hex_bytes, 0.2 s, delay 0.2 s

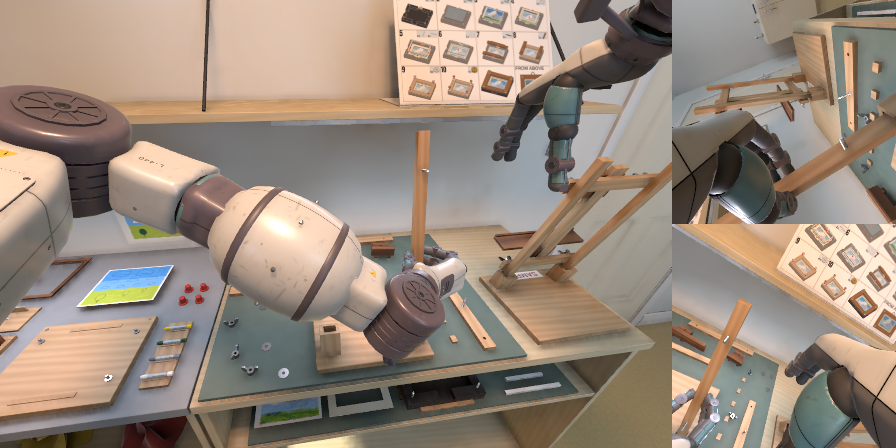R 307 133 422, 0 100 0, 0 0 100, 119, tips 21 -14 152, 30 130 154, 6 130 155. L 176 353 465, -11 24 96, -99 0 -11, 18, tips 21 -42 153, 34 -80 154, 10 -80 154. Base. Head 0 30. Camera 1443, 0 50 87, 100 0 0

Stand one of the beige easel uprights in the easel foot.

80080080080080080000080080080080080080080080080088A7F77F9800800800F96800800800800800800800800800800800800800800
